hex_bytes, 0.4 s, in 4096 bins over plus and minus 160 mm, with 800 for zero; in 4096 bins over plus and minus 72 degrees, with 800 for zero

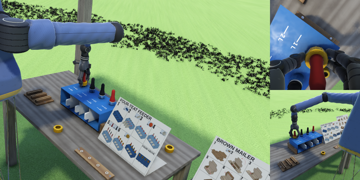R -256 912 1944, 0 100 0, 22 0 97, 48, tips 0 -34 177, 15 36 178, -15 38 178. Base. Camera 1093, 6 43 90, 99 -14 0

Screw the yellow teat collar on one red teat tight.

800800800800800800A208007228338008AD81D8008D7824800800800
